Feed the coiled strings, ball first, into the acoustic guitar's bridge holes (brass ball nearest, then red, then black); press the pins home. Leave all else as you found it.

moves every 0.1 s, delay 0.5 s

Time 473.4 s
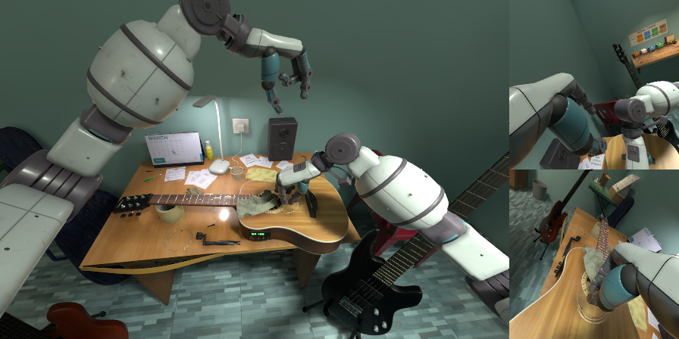C540 R525626355497600501401496515000t521548653i525566655m509555593e629608280 L519545364534594499415530456034t521483654i522412655m509446593e399567313 E494540

Rt500503499m500500496 L476550492495500503500t500494500i500499500
Rt500503499i500499500m500500497 L475549492494499503500t500497500i500499500m500500501e479518477
Rm500500499 L476550491494499504500t500497500i500498500e479516477
Rm500500502 L475549492495499504500
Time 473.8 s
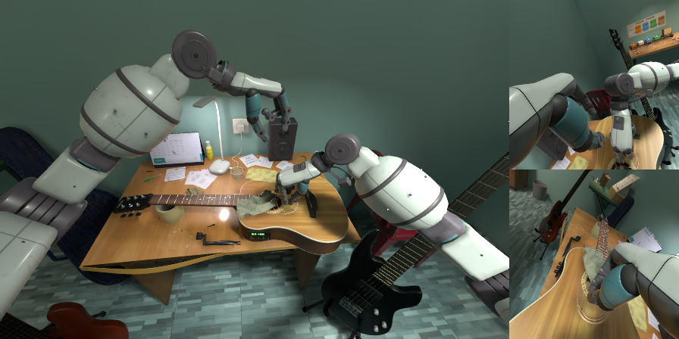C540 R525627355496600501401496515000t521549653i525564655m509555592e629608279 L509565361530595492415523453024t521475654i522415655m509446593e389578304 E494540

Rt501505499i501497499m500500501 L476550491495499504500
Rm500500499 L477549492495499503500
L480547492495499503500
Rm500500498 L487541494496500502500
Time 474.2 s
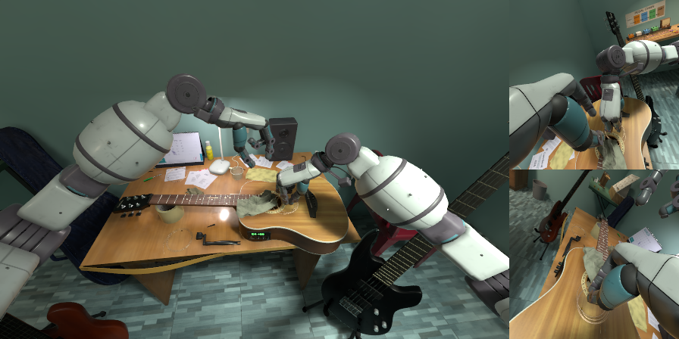C540 R525627355496600501401496516000t521548653i525564655m509554587e629608279 L499585357526595485414516451019t522471653i523417655m508446593e381587295 E494540

L497533496498500502500
Rt500503499 L507527499499500501500
Rm500500499 L512524500
L514523500e507508501
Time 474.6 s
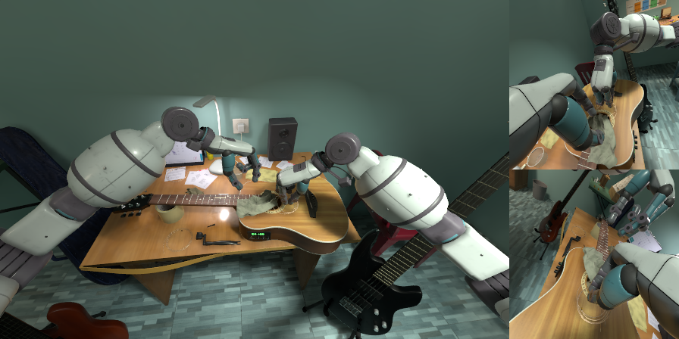C540 R525626355496600501401496515000t521549653i525565655m509554587e629608280 L489605353522595479414509449019t522470653i523415655m509446593e374594285 E494540

L513520500
L508513500
Ri500497499
hold
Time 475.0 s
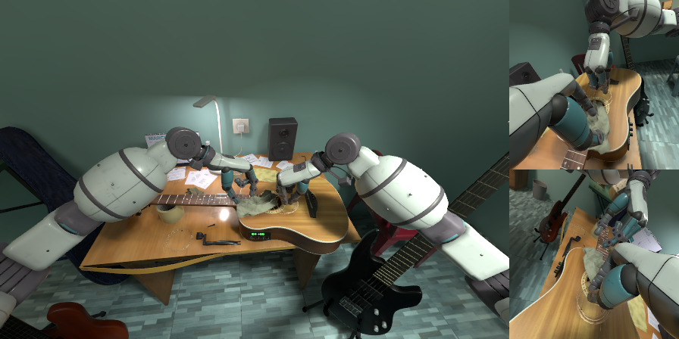C540 R525626355497600501401497515000t521549653i525566655m509554586e629608280 L489618351521595476414506449019t522470653i523415655m509446593e373599281 E494540

hold
R504504498500492501500i501497499 L500508500
R508507496500485502500 L500515500
R510510495500480502500t500502498 L500520500
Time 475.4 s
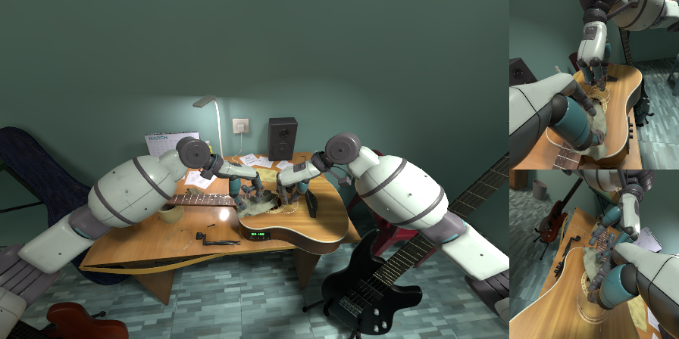C540 R525626355497600501401497515000t521549653i525566655m509554585e629608279 L493625351520595476414506449019t522470653i523415655m509446593e376602281 E494540

R509509494500481502500 L500517501
R507509495499484501500t500502499 L500514500
R506509497499488500500 L500510500
R503509498499493500500 L500507500
R501509499 L500507500
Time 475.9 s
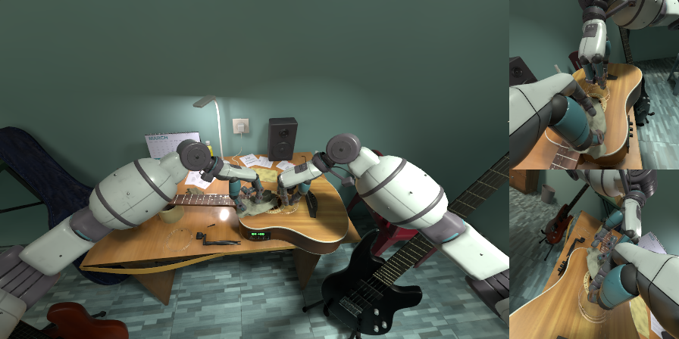C540 R526628354495600500400495506000t521549653i526566655m509554585e630608279 L493628351520595476414506449019t522470653i523415655m509446593e376604280 E494540

R500509500
R500508500
Rt500503499i500495499
Rt502512496i502487495
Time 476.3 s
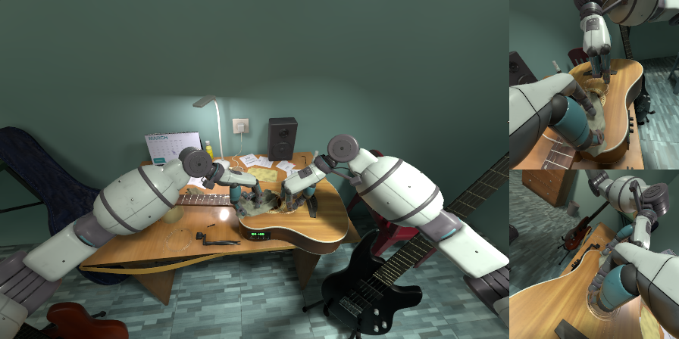C540 R529631352493600499402493483000t521549653i526565655m509554585e629608280 L493633351521595476414506449019t522469653i523415655m509446593e376606279 E494540

Rt503521493i504478491m500500499
R500503501t504525490i505474488m500501497 Lt499500500
Rm500500496
Rt504525490m500500496
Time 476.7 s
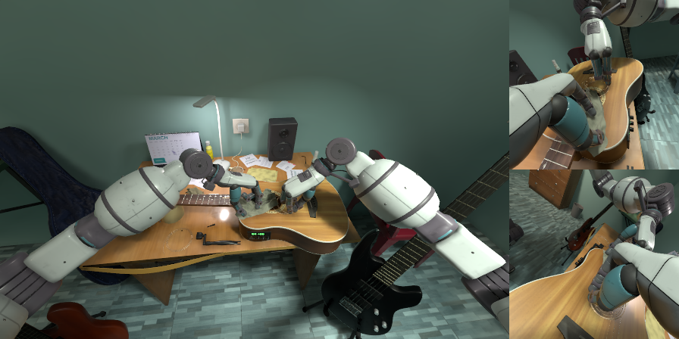C540 R530634352493600498402493481000t521549653i526565655m509554585e628609280 L493634351520595476414506449018t522469653i523415655m509446593e376606279 E494540

Rt505525490i505474488m500501497
Rm500501498
R500504501m500501498
R500505501
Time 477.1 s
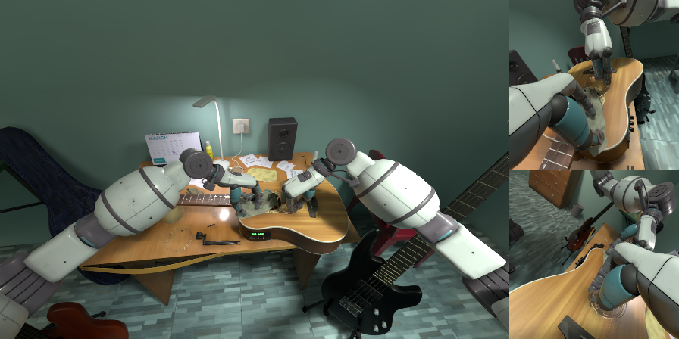C540 R530635352493600498402493481000t520550652i525563655m509554584e628609280 L493634351520595476414505449018t522469653i523415655m509446593e376606279 E494540

R500506501
hold
hold
hold
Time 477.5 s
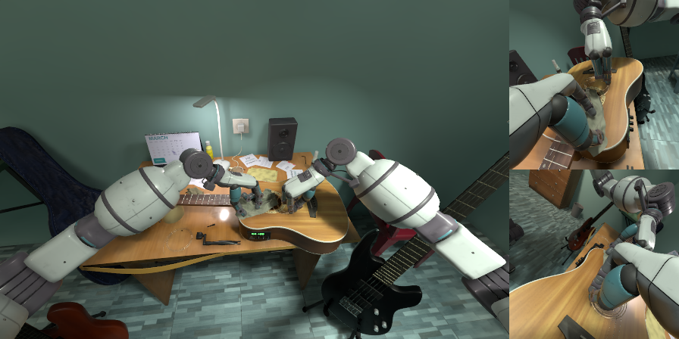C540 R530635352493600498402493481000t519551652i525563655m509555580e628609280 L493634351520595476414505449018t521469653i523415655m509446593e376606279 E494540

Lt500501500
hold
hold
Lt500497500i500503500
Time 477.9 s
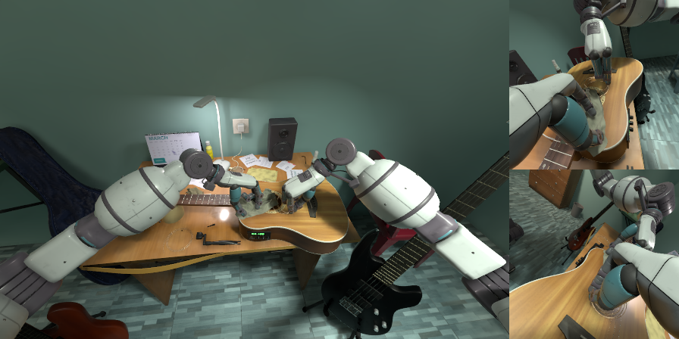C540 R530635352493600499402493481000t519551652i525563655m509556579e628609280 L493634351520595476414506449018t521469653i523415655m509446593e376606279 E494540

Lt500496500i500504500
Li500504500
Lt500495500i500504500
Li501504500
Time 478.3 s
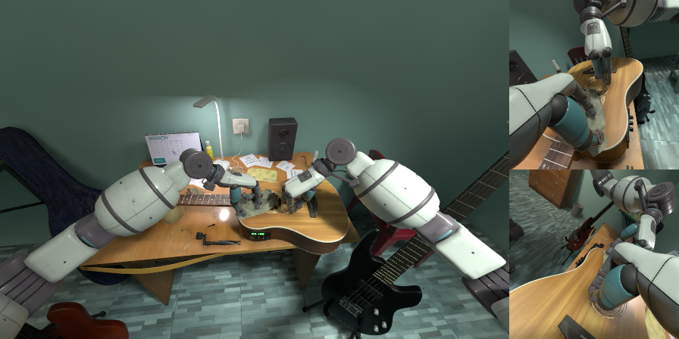C540 R530635352493600498402493481000t519551652i525563655m509556579e628609280 L493634351520595476414506449018t521469653i523415655m509446593e376606279 E494540

Lt500496500i501504500
Lt500495500i501505500
L501503501i500504500
Lt499495500i500504500
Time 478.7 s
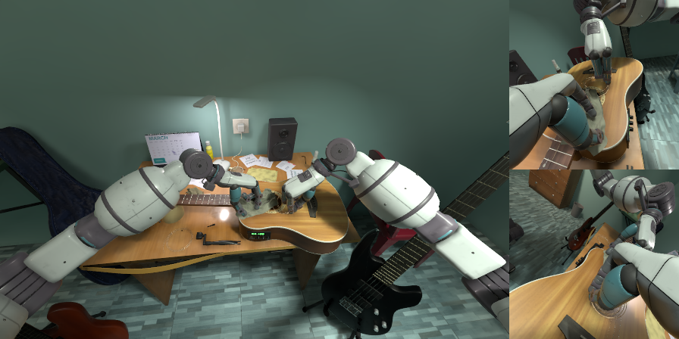C540 R530635352493600499402493481000t519551652i525563655m509556579e628609280 L493634351520595476414505449015t522467653i523419655m509446593e376606279 E494540

Lt499495500i500504500
Lt499494499i500504500
Lt499494499i501505500
Lt499494499i501505500
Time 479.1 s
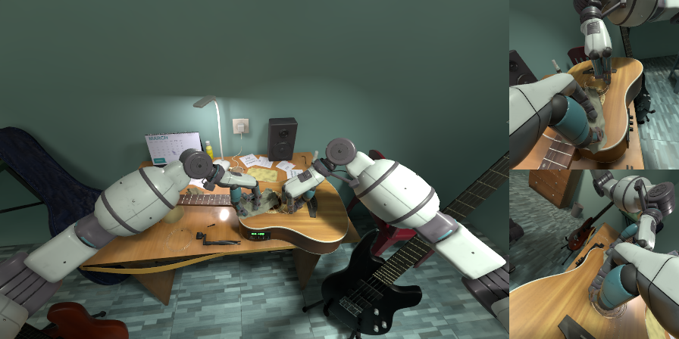C540 R530635352493600499402493481000t519551652i525563655m509556579e628609280 L493635351520595476414506449010t522465653i524422655m509446593e376606279 E494540

Li500505500
Lt499496500i500505500
L500502501t499497500i500505499
Lt499496500i501505499
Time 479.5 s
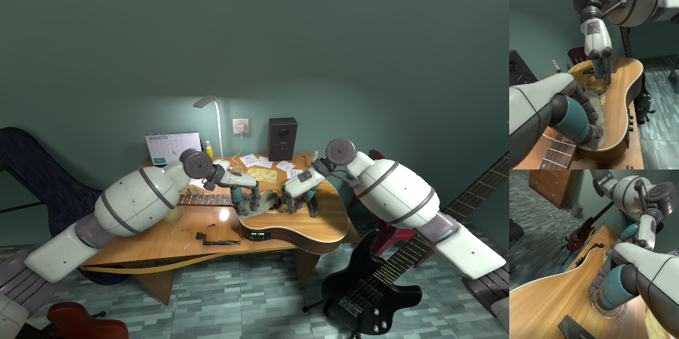C540 R530635352493600499402493481000t519551652i525563655m509556579e628609280 L493635351520595476414506449003t522460654i524427655m509446593e377606279 E494540

Lt500495500i501504499
Lt499495500
Lt499494500
Lt499492499
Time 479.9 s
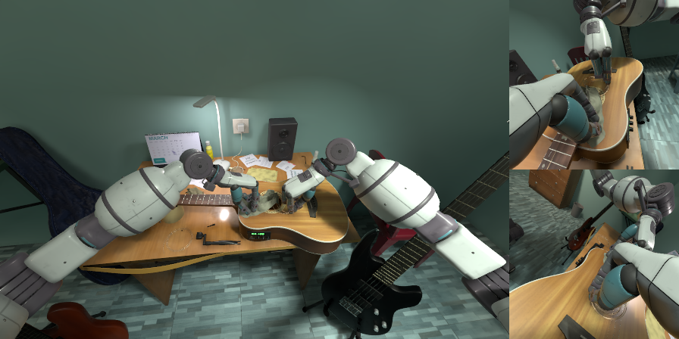C540 R530635352493600498402493481000t519551652i525563655m509556579e628609280 L493635351520595476414506449000t522454653i525433655m509446593e376607279 E494540

Lt499495498
Lt501483494i502515494m500500498
Lt502473489i504526489m500501496
Lt503467485i506532484
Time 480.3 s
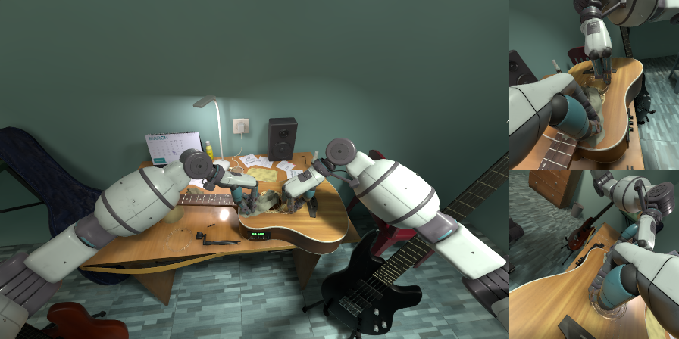C540 R530635352493600499402493481000t519551652i525563655m509556579e628609280 L493635351520595476414506449000t522453654i525436655m509446593e376607279 E494540

Lm500500496
Lt504468486m500500496
Lm500500496
Lm500500496
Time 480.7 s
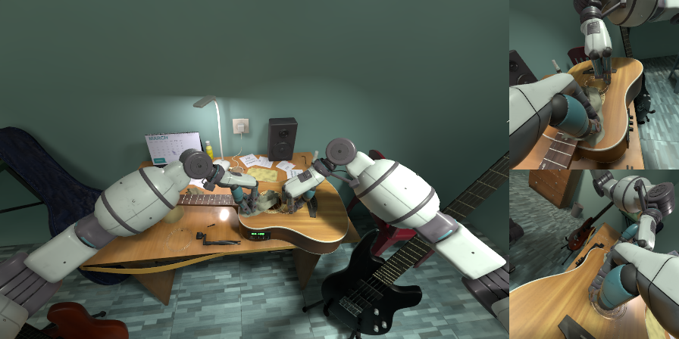C540 R530635352493600499402493481000t519551652i525563655m509556579e628609280 L493635351520595476414506449000t522451654i525435655m509446593e376607279 E494540

Lm500500496
Lm500500496
Lm500500496
L499501501m500499497
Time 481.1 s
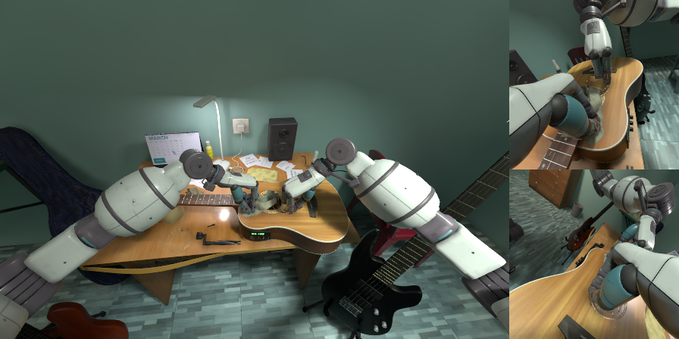C540 R530635352493600499402493481000t519551652i525563655m509556579e628609280 L493635351520595476414506449000t521449653i526437655m509446587e376607279 E494540

L496498501
L493494501m500498498
L491491501t504472488i505528487
L490491502t504470487i505530486
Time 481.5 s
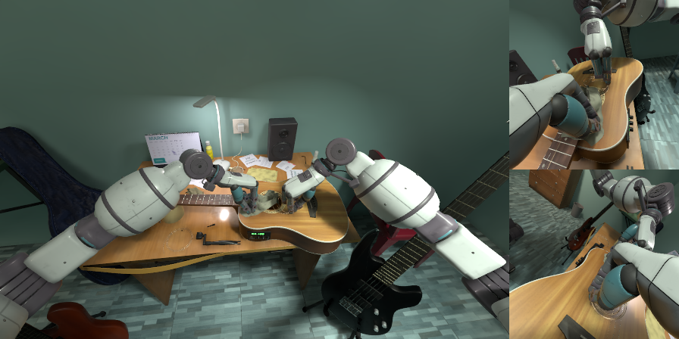C540 R530635352493600498402493481000t519551652i525563655m509556579e628609280 L493635351521595476414506449000t521449654i526437655m509446582e376607279 E494540

L490491502t504468486i506531484
L491492502
L495495501i506531484
Lt502491497i501506498m500501505
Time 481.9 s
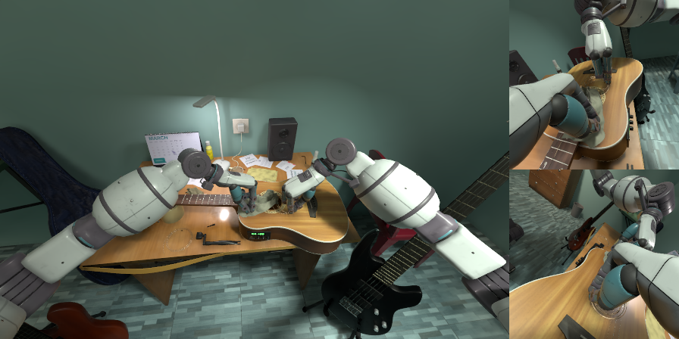C540 R530635352493600498402493481000t520551652i525563655m509556579e628609280 L491634351521595476414506449000t521449653i526437655m509445579e375606278 E494540

Lt502486495i502512496m500501502
Lt502489496i502509497m500499498
Lt501494497i501505498m500500497
Lt501500499i501499500m500500499
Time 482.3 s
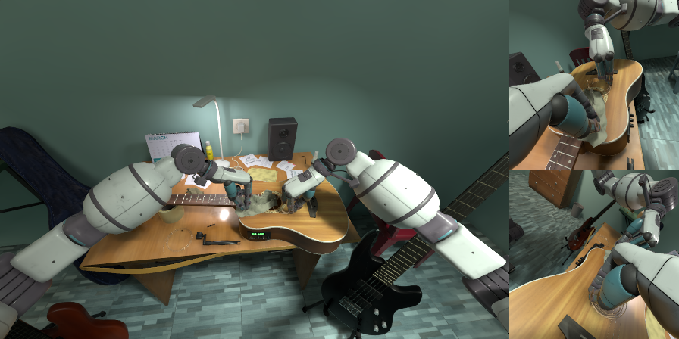C540 R530635352493600498402493481000t520551652i525563655m509556579e628609280 L488630352521595476414506449000t520450653i526437655m509444578e373604277 E494540

Lt501498498i501501499m500502506
L500501502t501497499m500501506
hold
Lm500500502
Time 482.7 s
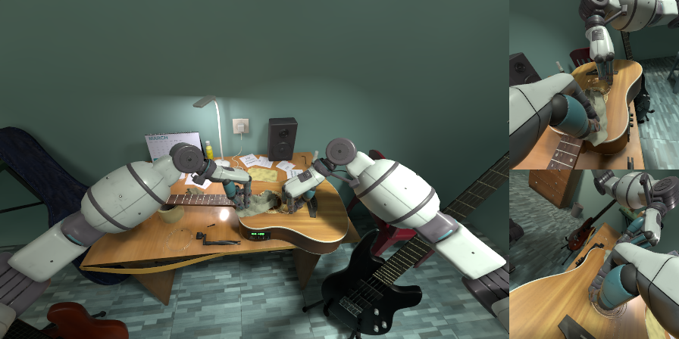C540 R530635352493600498402493481000t520551652i525563655m509556579e628609280 L487629352521595476414506449000t520449653i525435655m509444580e373604277 E494540

L500501501
Lm500500501
hold
L502501500501496501500t500500499i500500501m500500501
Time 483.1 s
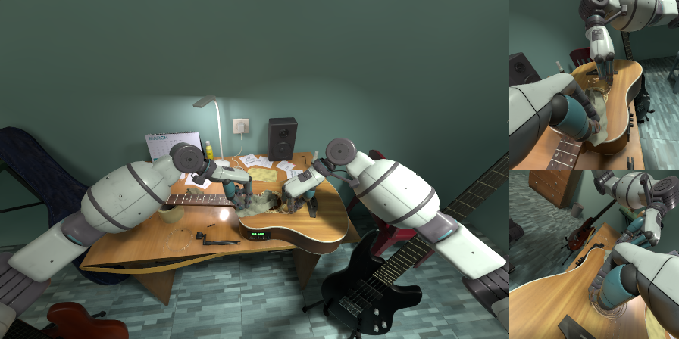C540 R530635352493600498402493481000t519551652i525563655m509556579e628609280 L487629352521595476414506449000t521450652i526434655m509446583e373604278 E494540

L504501499502489503500t500508500i499492501m500500504
L507501498503484504500t500516500i498483501m500500507
L508500498503482505500t500517501i497483500m500500507
L508499498503482505500i497489499
L508499498503482505500t501505500e501501500
L508501497503483505500
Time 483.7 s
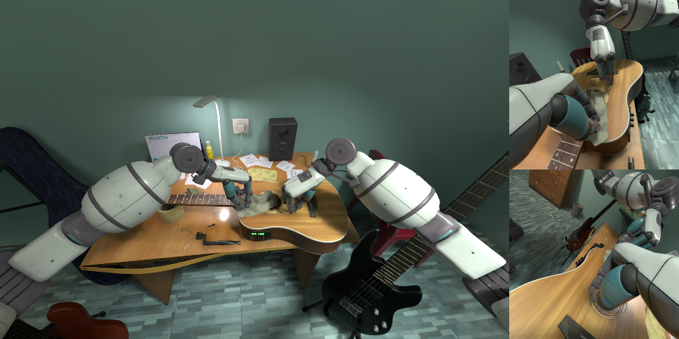C540 R530635352493600498402493481000t520551652i525563655m509556579e628609280 L487629352521595477415506447000t521450652i526433655m509445585e373604277 E494540

L508501497504483505500t501500500
L509501498504482505500
L509500498503482505500t500499500
L509501498503484504500t500499500
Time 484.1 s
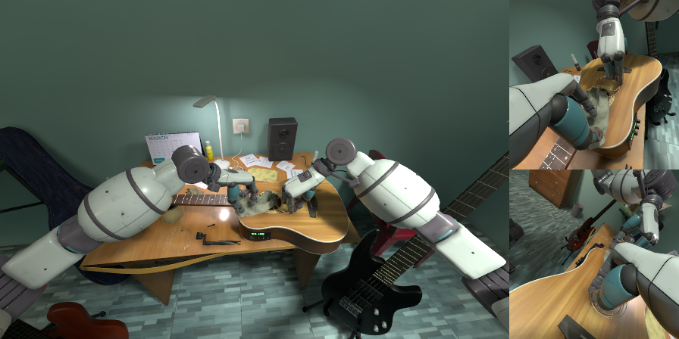C540 R530635352493600498402493481000t519551652i525563655m509556579e628609280 L490629351519597485430503429015t521466653i524417656m509446593e372604276 E494540

L507503499503486504500
L505507499502491503500
L502511500501496502500
L500513501
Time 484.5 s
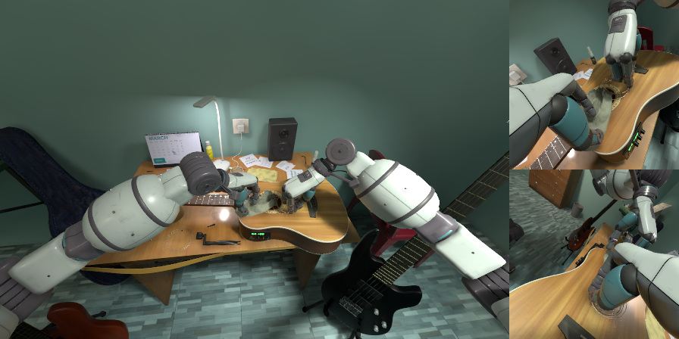C540 R530635352493600498402493481000t519551652i525563655m509556579e628609280 L493629351515599495449503414016t521468653i523416655m509446593e375607277 E494540

L500512501
L500510501i500501500
L500509501e499500499
L500507501
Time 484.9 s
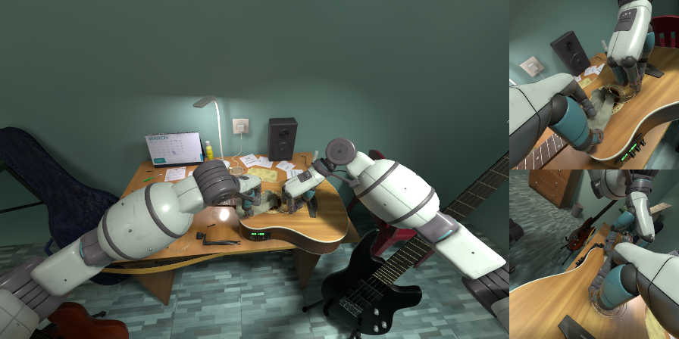C540 R530635352493600498402493481000t519551652i525563655m509556579e628609280 L496630350511599501466504406015t522467653i523416655m509446593e380611278 E494540

R499506501 Lt500498500i500502500m500500499
Lt501494499i501505499m500500496
L499505502t501493499i501506499
Lt500495499i500504499m500500496
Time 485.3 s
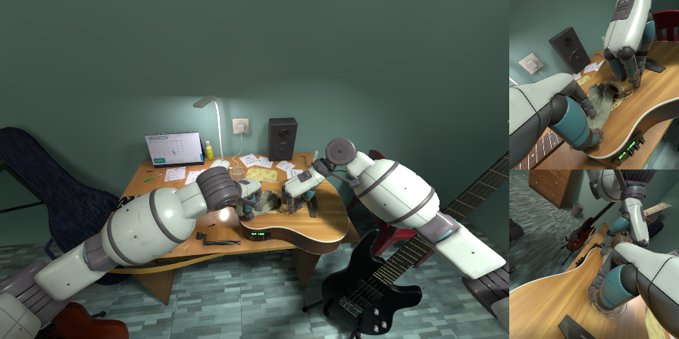C540 R530635352493600498402493481000t519551652i525563655m509556579e628609280 L496634350510599501467504406015t522467653i523418655m509446593e381613277 E494540

Lt500498500i499500500m500500496
Lm500500496
Lt499500501i499497501
Lt499501501m499500500
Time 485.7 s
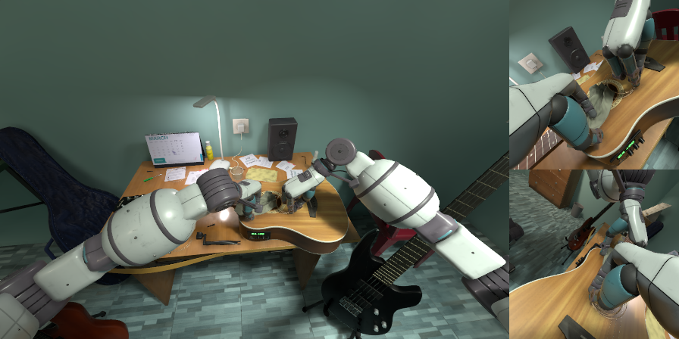C540 R530635352493600499402493481000t519551652i525563655m509556579e628609280 L496635350510599501467504406012t522466653i523421655m509446592e380612277 E494540

L500505502500500500500m500500502
L500507501t499503500i499496500m500500503
L500508501t499504500i499496500m500500503
Lm500500503
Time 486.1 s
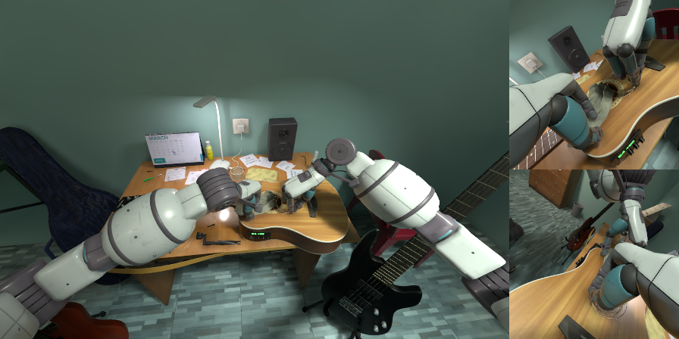C540 R530635352494600499402493481000t519551652i525563655m509556579e628609280 L495635350510600501467504406008t522463652i524424654m509445586e380612277 E494540

Lt499505501i500497500m500500503
Lt499505501m500500503
Lt499506502i500496501m500500503
Lt499502501i499499501
Lt500498501i500501501
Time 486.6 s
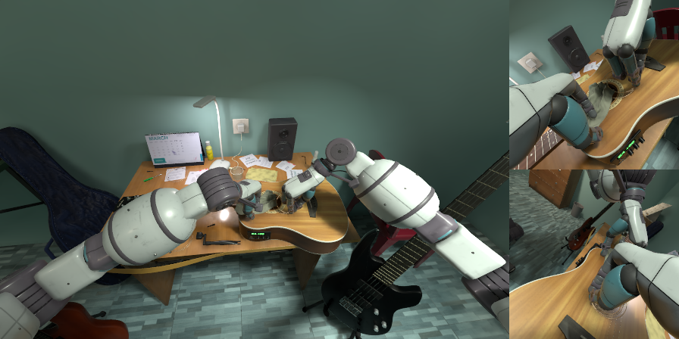C540 R530635352493600499402493481000t519551652i525563655m509556579e628609280 L496635350510600501467504406010t522463652i523420654m509446588e381612277 E494540

Li500503501
Lt500497500i501504500
Lt500496500i501506500
Li501506500
Li500505500
Lt499495500i500506500
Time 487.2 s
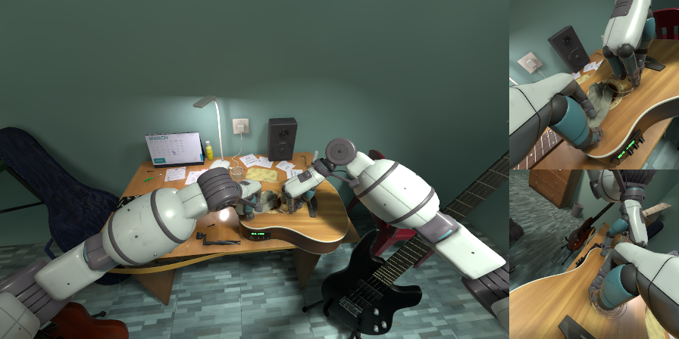C540 R530635352493600499402493481000t519551652i525563655m509556579e628609280 L496635350510600501467504406010t522463653i523420655m509446593e381612278 E494540

Li500506500
Lt500494500i501506500
Lt500493499i501506499
Lt500492499i501506498
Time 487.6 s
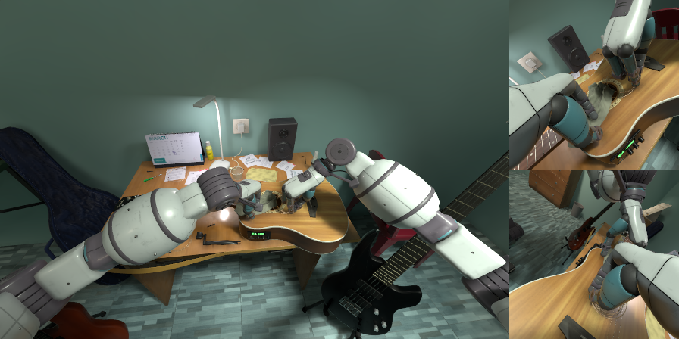C540 R530635352494600499402493481000t519551652i525563655m509556579e628609280 L496635350510600500467503406006t522462653i524425655m509446593e381612278 E494540

Lt500491499i501505499
hold
Lt500491499i500501500
Lt500490499
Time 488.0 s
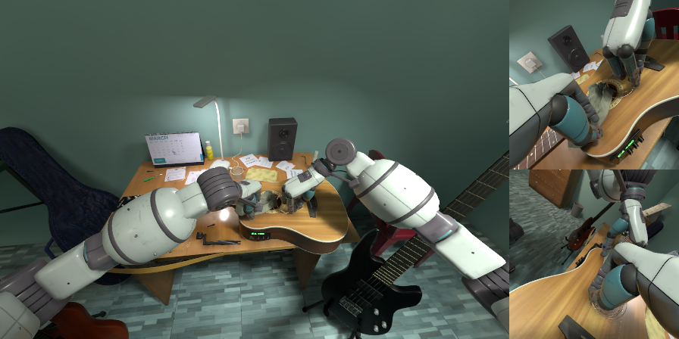C540 R530635352494600499402493481000t519551652i525563655m509556579e628609280 L496635350510600500467503406001t522461654i525432656m509446593e381612278 E494540

Lt500490499
Lt500489499
Lt500489498i500499500
Lt500483495i501508498m500500498
